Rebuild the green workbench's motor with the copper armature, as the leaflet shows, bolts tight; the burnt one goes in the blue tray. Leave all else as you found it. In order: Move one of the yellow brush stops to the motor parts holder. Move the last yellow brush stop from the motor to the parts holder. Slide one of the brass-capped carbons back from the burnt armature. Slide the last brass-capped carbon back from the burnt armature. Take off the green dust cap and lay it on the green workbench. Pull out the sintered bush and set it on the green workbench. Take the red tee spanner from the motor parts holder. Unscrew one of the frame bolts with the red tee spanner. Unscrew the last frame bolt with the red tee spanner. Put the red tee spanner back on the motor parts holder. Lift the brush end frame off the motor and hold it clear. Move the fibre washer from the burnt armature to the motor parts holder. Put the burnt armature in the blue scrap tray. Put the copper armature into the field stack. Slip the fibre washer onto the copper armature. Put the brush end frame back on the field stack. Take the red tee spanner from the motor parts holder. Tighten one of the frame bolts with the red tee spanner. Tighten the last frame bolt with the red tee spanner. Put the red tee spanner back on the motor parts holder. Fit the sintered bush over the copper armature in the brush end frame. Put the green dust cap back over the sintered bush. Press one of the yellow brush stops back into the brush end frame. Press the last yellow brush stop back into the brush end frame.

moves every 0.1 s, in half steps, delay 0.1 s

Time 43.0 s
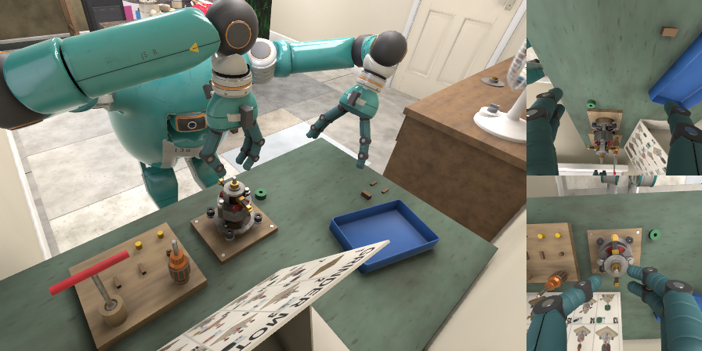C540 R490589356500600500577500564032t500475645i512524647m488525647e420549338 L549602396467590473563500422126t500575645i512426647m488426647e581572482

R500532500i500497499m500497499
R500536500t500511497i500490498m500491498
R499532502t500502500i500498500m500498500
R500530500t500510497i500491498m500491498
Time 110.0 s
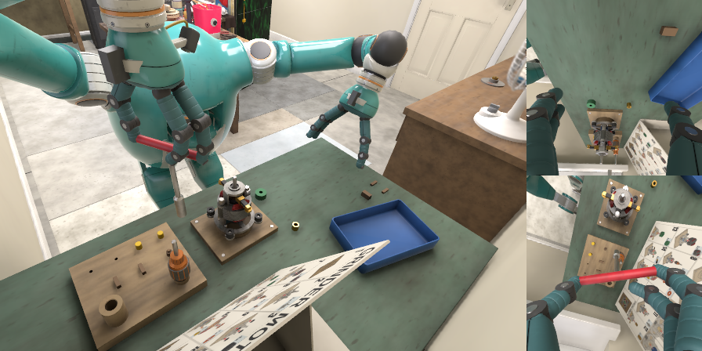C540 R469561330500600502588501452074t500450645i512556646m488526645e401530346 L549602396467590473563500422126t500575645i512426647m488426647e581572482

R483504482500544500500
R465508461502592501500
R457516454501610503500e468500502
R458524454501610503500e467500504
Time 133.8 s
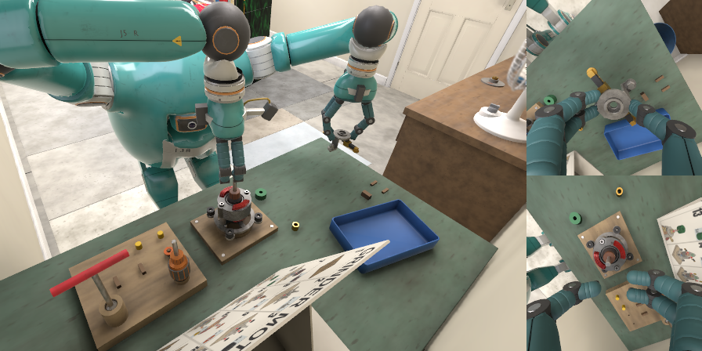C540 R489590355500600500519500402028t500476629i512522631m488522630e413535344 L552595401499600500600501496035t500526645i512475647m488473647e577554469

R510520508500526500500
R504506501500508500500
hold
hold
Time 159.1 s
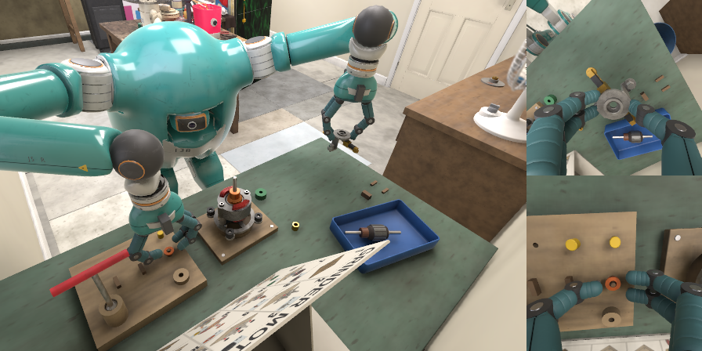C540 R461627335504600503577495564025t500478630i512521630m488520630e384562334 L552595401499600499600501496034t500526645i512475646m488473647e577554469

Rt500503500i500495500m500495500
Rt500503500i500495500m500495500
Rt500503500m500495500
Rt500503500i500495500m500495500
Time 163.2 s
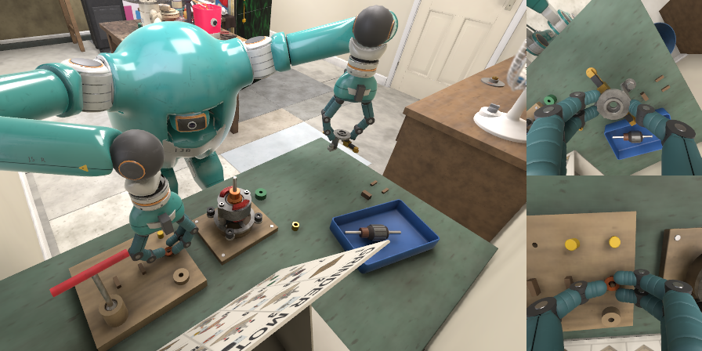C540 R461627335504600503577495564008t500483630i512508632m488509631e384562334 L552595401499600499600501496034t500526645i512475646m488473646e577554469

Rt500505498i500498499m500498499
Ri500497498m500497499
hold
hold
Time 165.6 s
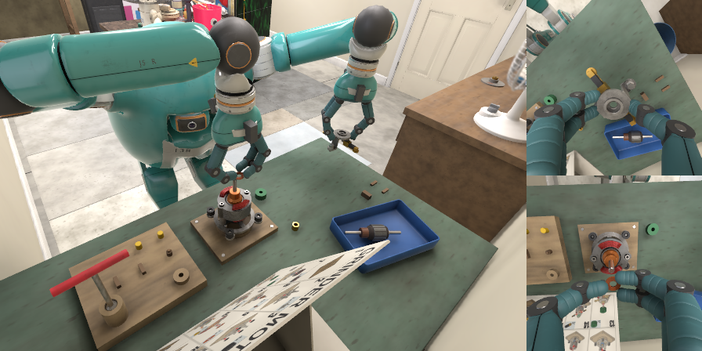C540 R493595356504600503577495564008t500484630i512509631m488510631e418546339 L552595401499600499600501496034t500526645i512475646m488473646e577554469

R496514505
R500512500
R500508500
R500504500
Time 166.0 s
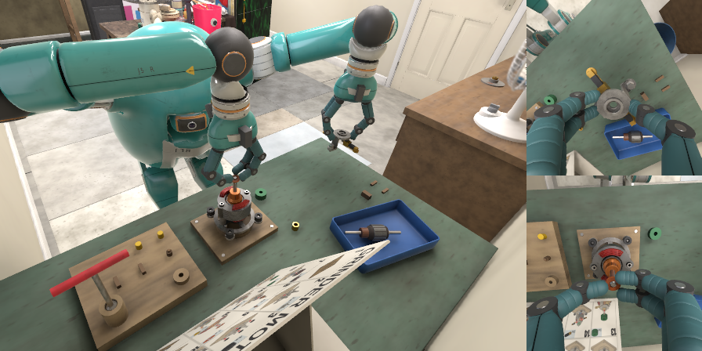C540 R491598357504600503578495563008t500484630i512509631m488510631e417548338 L552595401499600499600501496034t500526645i512475646m488473646e577554469

hold
hold
R500512500
R500524500
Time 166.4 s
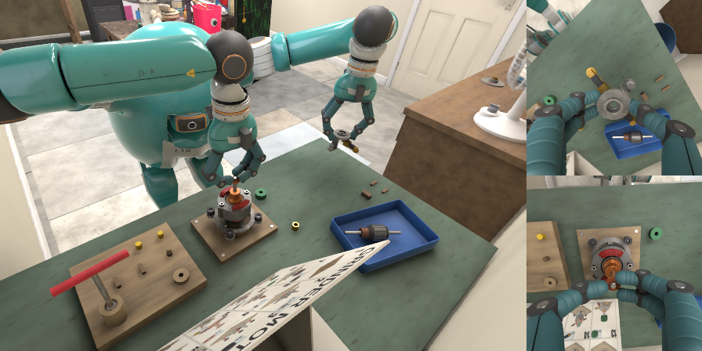C540 R491599357504600503578495563008t500484630i512509631m488510631e417548338 L552595401499600499600501496034t500526645i512475646m488473646e577554469

R500528500
R498526499i500497499m500496498
R497520501e496502499
R500514500
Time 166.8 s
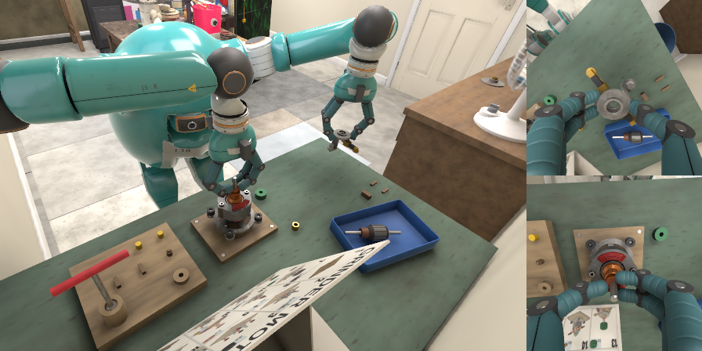C540 R491605357504600503578496563008t500484630i512509631m488510631e416550337 L552595401499600500600501496034t500526645i512475646m488473646e577554469

R500508500
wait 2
Rt500503499i500498499m500497498
Rt500501500i500499500m500499500
Rt500499500i500501500m500501500
Rt500497500i500502500m500502500
Rt500496500i500504500m500504500
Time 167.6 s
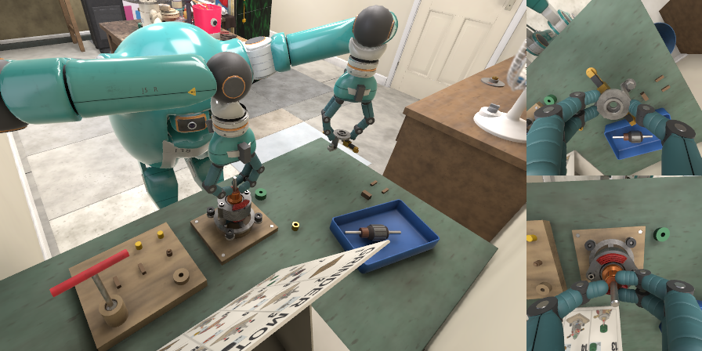C540 R491606357504600502578495563008t500484630i512509632m488510631e416550337 L552595401499600499600501496034t500526645i512475646m488473646e577554469

Rt500494500i500505500m500505500
Rt500487500i500517499m500513499
Rt500481501i500520499m500518499
Rt500488501i500516499
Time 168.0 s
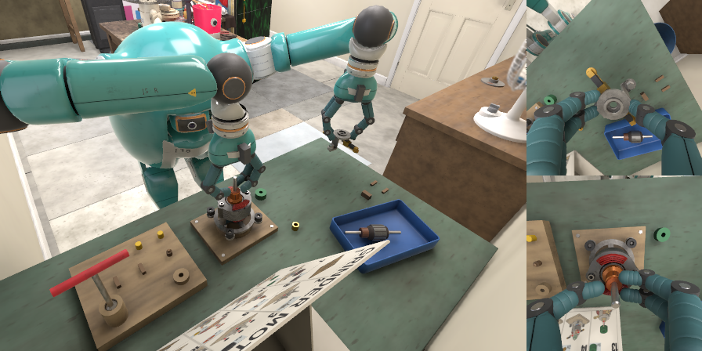C540 R491607357504600503578495563020t500478630i512515631m488516631e416551337 L552595401499600499600501496034t500526645i512475646m488473646e577554469

Rt500495501
R500496500m500504500
R500486500
R500474500t500501499
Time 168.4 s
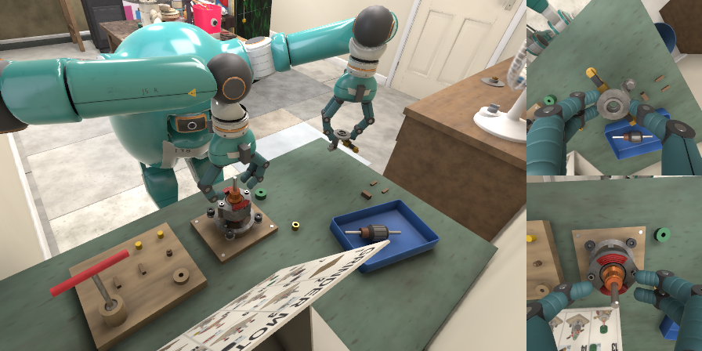C540 R491606357504600503578495563047t500467630i512531630m488531630e416550337 L552595401499600499600501496034t500526645i512475646m488473646e577554469

R500460500t500501499
R499448497 L497498497
R489442488 L480496485
R477440473 L462490468
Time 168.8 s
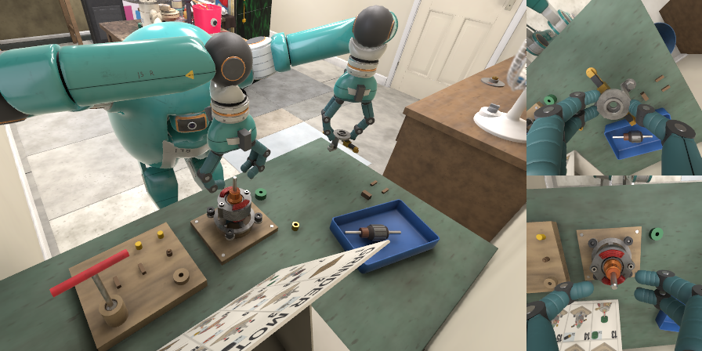C540 R491598357504600503578495563046t500468630i512531630m488531630e416547338 L552595400499600500600501496034t500526645i512475646m488473646e577554469

R460452450499502502500e459482503 L441486450
R445466431497504501500 L428482440
R435482419497506501500 L422482436
R428494412499506502500 L421482435
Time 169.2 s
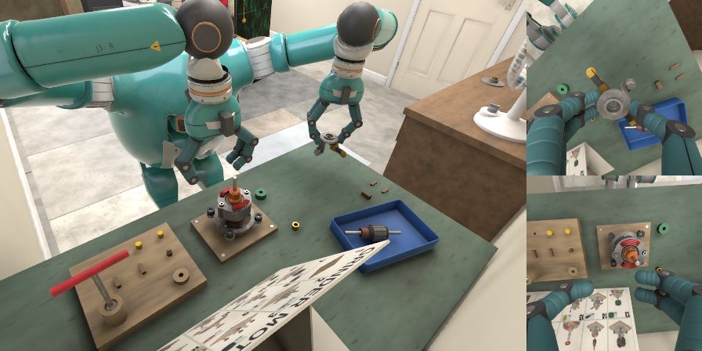C540 R483587347504600502579496562046t500468630i512531630m488531630e408544338 L540592391499600500600500496034t500526645i512475646m488473646e574552455

R427498410499504504500e440512497 L421482435e454476417
R427496410499504504500e445508500 L422480436
R427496410497506501500e451510500 L422480438
R429496411497506501500e457510502 L422482436500498500500
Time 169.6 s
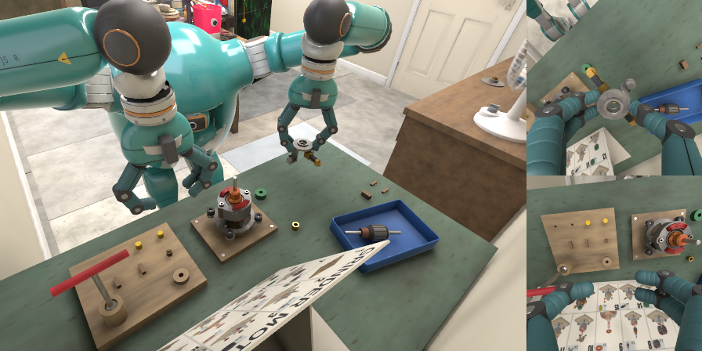C540 R467586327502600501581498559046t500468630i512531630m488531630e394547337 L523588376500600500600500496034t500526645i512475646m488473646e565547436

R430496413499504504500e467508504 L422482436
R435496419499504504500 L422484436
R448498436497504501500 L422488436498500499500
R464498456497504501500 L426494439
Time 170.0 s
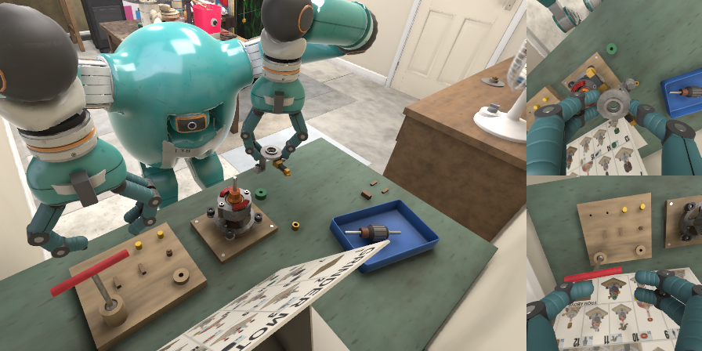C540 R454585310501600501583499556046t500468630i512531630m488531630e387549338 L508585364500600501600500497034t500526645i512475646m488473646e549544420

R482498479 L440500452
R496500494 L458502467
L479502482
L494500494
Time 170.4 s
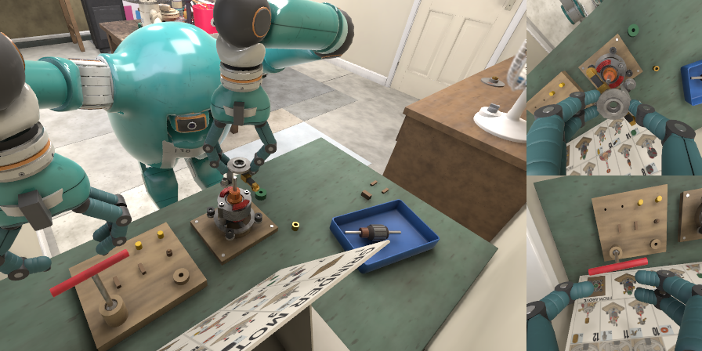C540 R447585302500600500584500554046t500468630i512531630m488531630e385550338 L492584351500600500600500497034t500526645i512475646m488473646e535544410

hold
hold
hold
hold
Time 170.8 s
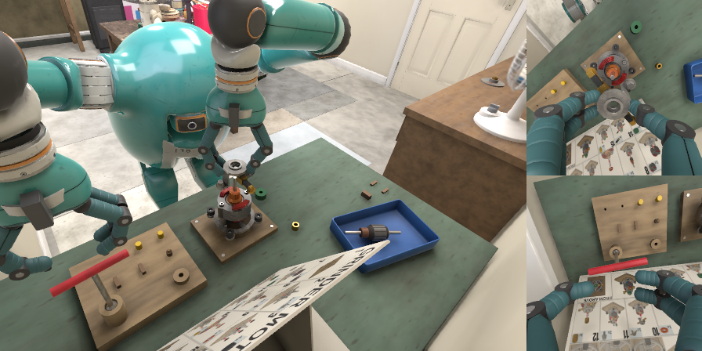C540 R447585302500600500584500554046t500468630i512531630m488531630e385550338 L492584351500600500600500497034t500526645i512475646m488473646e534544410

Rt500496506i500505506m500505506
Rt500486513i500518514m500518514
Rt500467516i500533516m500533516
Rt500466511i500536510m500536510
Rt500475504
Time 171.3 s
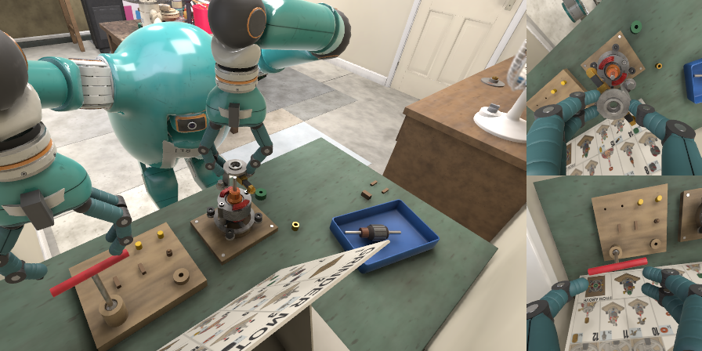C540 R447585302500600500584500554066t500459639i512542640m488542640e385550338 L492584351500600500600500497034t500526645i512475646m488473646e534544410

Rt500486499i500512500m500512500
Rt500493499
Rm500501500
Rt500504500i500495500m500496500 L499500504
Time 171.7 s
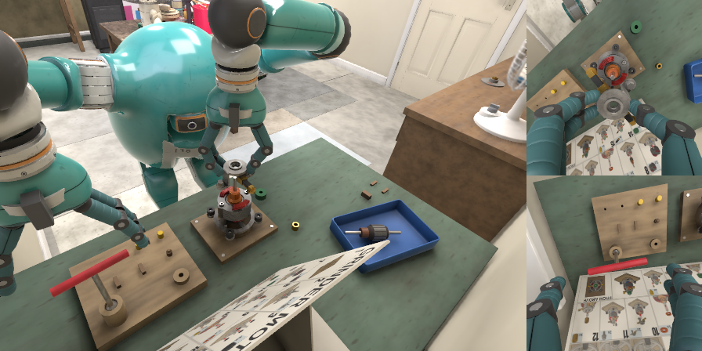C540 R447585302500600500584500554126t500425646i512575647m488574647e385550338 L492584351500600500600500497034t500526645i512475646m488473646e534544410

Rt500512500i500487500m500488500 L497502520
L497506535500502500500
Rt500503500i500501500m500501500 L498522531
Rt500502500i500500501m500499500 L499540516
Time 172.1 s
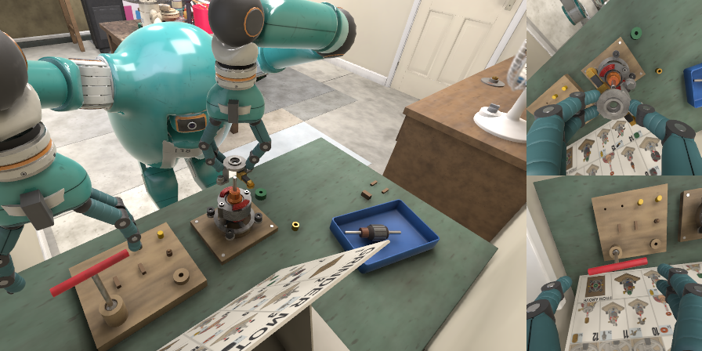C540 R447585302500600500584500554110t500436646i512562647m488563647e385550338 L491586355500600499600500496034t500526645i512475646m488473646e537544411

Rt500500499i500498499m500497499 L500550506
Rt500502499i500497499m500497499 L499552502
Rt500502499i500498499m500497499 L499542502
Rt500502500m500499500 L499530502
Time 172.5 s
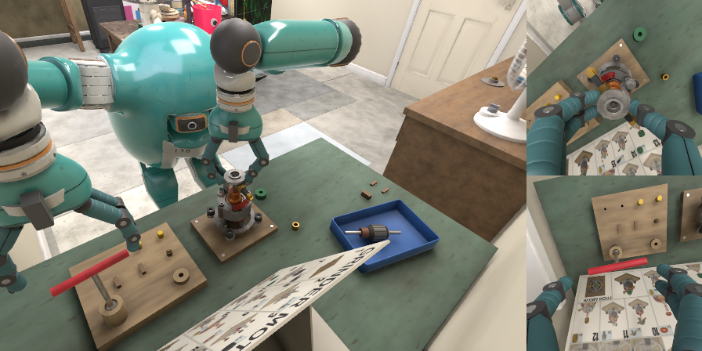C540 R447585302500600500584500554109t500437645i512562647m488562647e385550338 L491596357500600500600500496034t500526645i512475646m488473646e541548411

Rt500504501i500497501m500496501 L500516500
Rt500499500i500499500m500498500
Rt500503501i500496501m500496501
Rt500501500i500499500m500499500
Rt500499500m500502500
Ri500501499 L500500500
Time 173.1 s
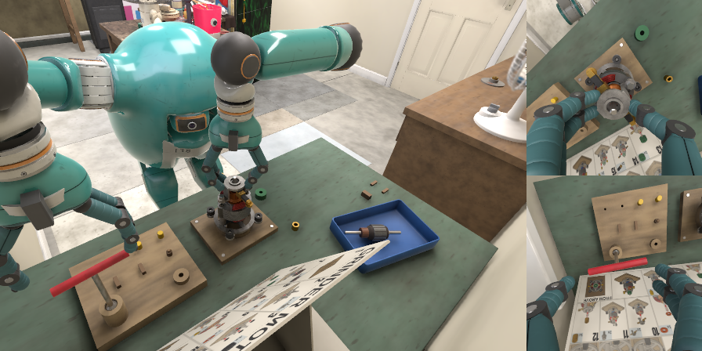C540 R447585302500600500584500554102t500440646i512560647m488558647e385550338 L491599357500600500600500496034t500526645i512475646m488473646e542550411

L500502500
L500504500500502500500
L500504500
L500504500
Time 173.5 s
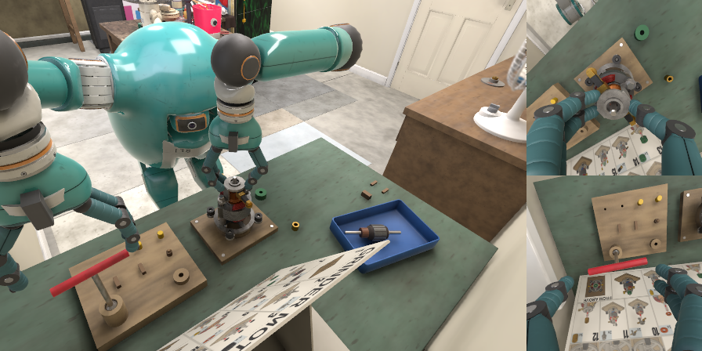C540 R447585302500600500584500554106t500438646i512561646m488561647e385550338 L491600357500600500600500495034t500526645i512475646m488473646e542550411

L500504500
hold
hold
L500500500
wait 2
L500502500500498500500
